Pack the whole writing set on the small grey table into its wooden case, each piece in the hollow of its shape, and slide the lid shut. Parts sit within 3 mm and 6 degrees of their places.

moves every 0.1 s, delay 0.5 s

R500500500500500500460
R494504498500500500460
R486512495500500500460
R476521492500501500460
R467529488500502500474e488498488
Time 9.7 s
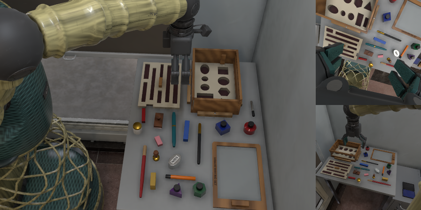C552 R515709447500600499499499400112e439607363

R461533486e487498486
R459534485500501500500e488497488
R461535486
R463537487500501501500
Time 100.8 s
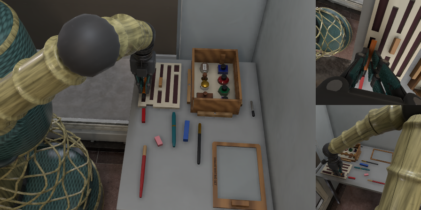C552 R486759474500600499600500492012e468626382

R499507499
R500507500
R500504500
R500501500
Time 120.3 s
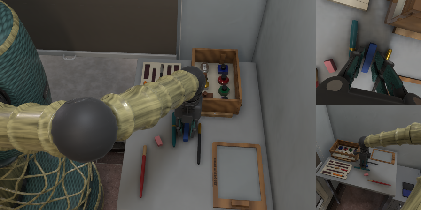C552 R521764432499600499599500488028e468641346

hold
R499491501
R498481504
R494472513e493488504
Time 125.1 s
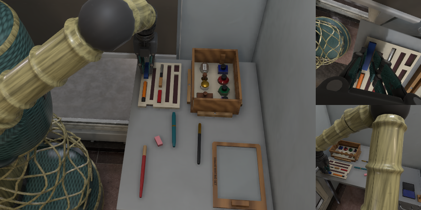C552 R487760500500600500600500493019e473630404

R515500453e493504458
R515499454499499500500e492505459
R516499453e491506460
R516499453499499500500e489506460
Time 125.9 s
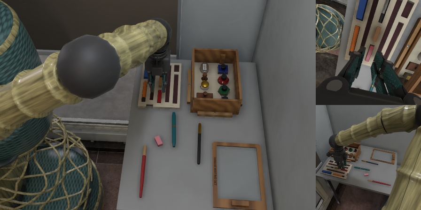C552 R499751467500600500600500495026e468629370

R509505474
R505509486
R502507495
hold
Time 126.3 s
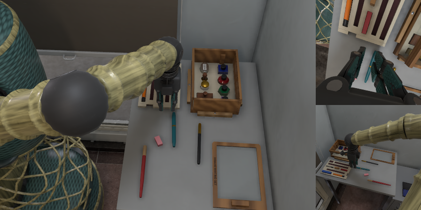C552 R507751444499600500600501497026e462634347

hold
R500500501
hold
hold
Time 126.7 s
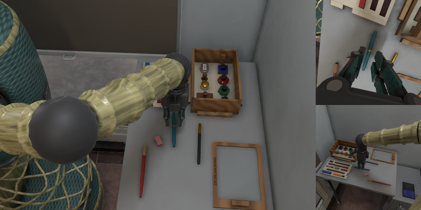C552 R511753434499600500600501497026e460636342

R500507501
R500515501499499500500e508506503
R500520501e510508504
R500521501e510508504
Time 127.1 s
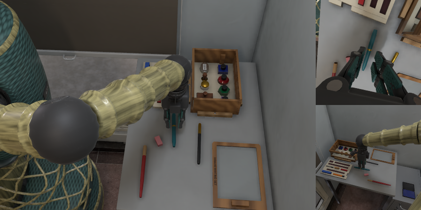C552 R511754433499600500600501497026e461636342

R499517500
R499512500
R499506500
hold
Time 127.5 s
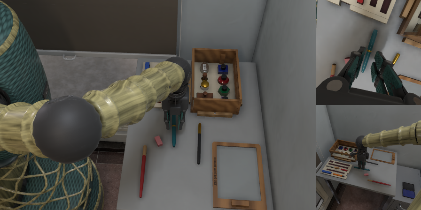C552 R511757434499600499600501498026e462637343

hold
R500500501500500500474
hold
hold
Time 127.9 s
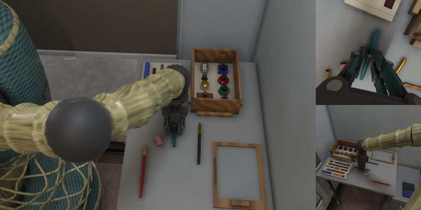C552 R511765434499600499600501498026e466640345

hold
hold
hold
hold
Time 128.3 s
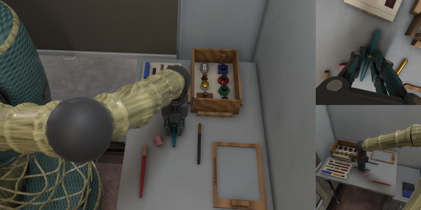C552 R511765434499600499600501498019e466640345

hold
R500492501
R500485504
R501482517500501500500
R503483531e507493520
R504489543500501500500e514496531
R504496550500502500500e518497540
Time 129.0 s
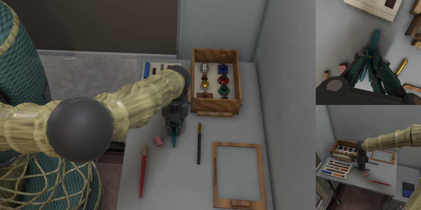C552 R511765434499600499600501498013e466640345

R504499552e519499544
R505499552501501500500e517500543
R504499550501502499500e514501541
R504500545
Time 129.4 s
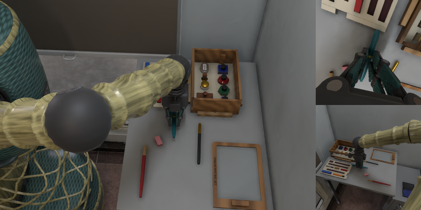C552 R512758441499600499600501497013e466637350

R503505532
R502510518
R500508506501501500500
hold
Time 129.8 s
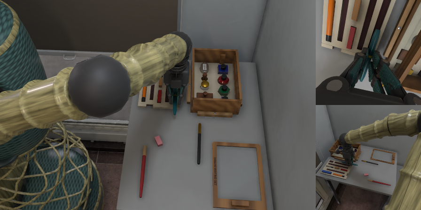C552 R513757463499600499600501495013e474636369

R500499500
hold
R500501500
R500503500
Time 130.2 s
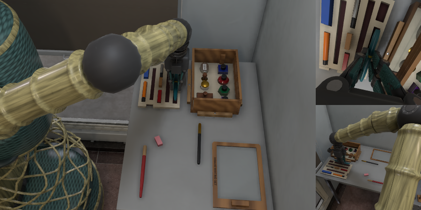C552 R514759478500600499600500494013e478637382

R499506500
R499508500
R500507500500499500500
R500504500
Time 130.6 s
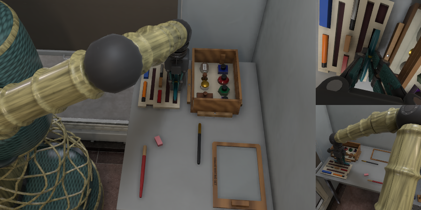C552 R514760478500600500600500493013e478638383

hold
hold
R500499501
hold
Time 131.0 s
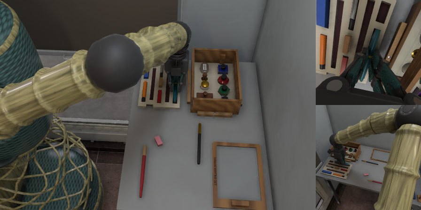C552 R514763478500600499600500493013e479639384

hold
R500500500500500500510
R500500500500500500503
hold
hold
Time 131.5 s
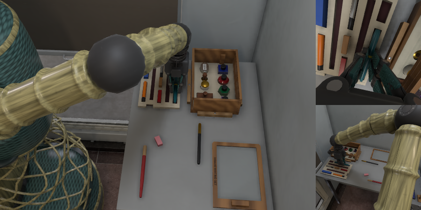C552 R514763478500600499600500494013e479639384

hold
hold
hold
hold
hold
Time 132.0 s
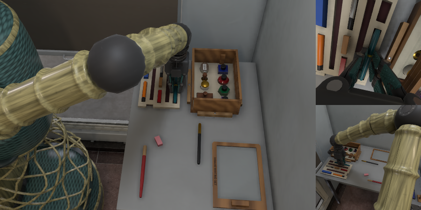C552 R514764478500600499600500494016e479639384

R500492500e499499497
R499484498e495495493
R497476492499499500500e490490487
R495474483499496500513
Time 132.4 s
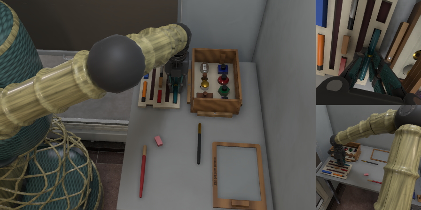C552 R514764478500600499600500494016e479639384

R491481471500493500500
R488491460500491500500
R486497454500490500500e484501453
R486498453500490501500e484504450
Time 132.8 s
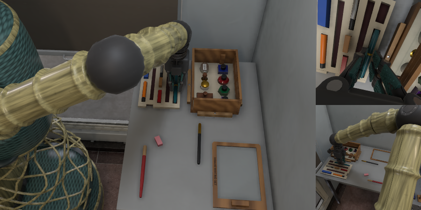C552 R514760478500600500600500494016e478638382

R486499453500489501500e482505452
R486499454500489500500e479505454
R486499454499490500500e477506455
R486499454499490500500e475507456
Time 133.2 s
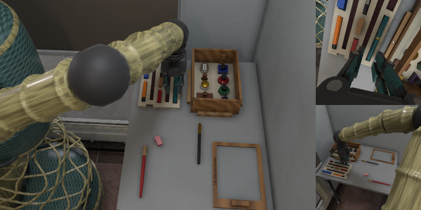C552 R510752466500600499600500503029e472634369

R487500456499490501500e476509458
R488500461499491501500e478510463
R492505473500494500500
R496510486500497500500
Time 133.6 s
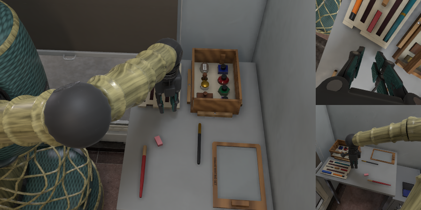C552 R505751445500600500598500520029e464636347

hold
R500502500
hold
hold
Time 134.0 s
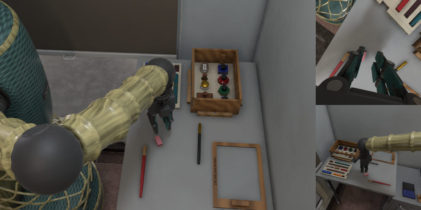C552 R499751426500600500594500534029e454640328

R500508500
R499515500499499500500
R499519500
R500519501
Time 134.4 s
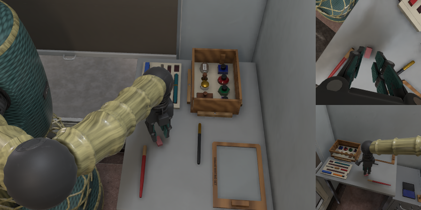C552 R498754422500600500593500536029e452642324

R500516501
R500512500e506507500
hold
R500501500
